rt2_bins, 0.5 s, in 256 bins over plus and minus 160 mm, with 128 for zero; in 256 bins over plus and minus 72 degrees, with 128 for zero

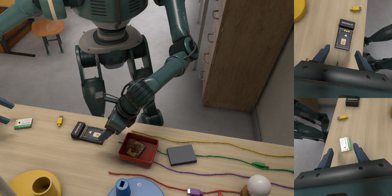R 288 -439 63, 10 67 -74, 99 -14 1, 60. L 457 -128 65, -29 -46 -84, -84 54 0, 76. Base. Camera 956 -160 676, -68 23 -70, 31 95 1

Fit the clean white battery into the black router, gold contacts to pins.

0 134 145 106 128 128 128 116 121 117 106 128 128 128 80 128 128 128
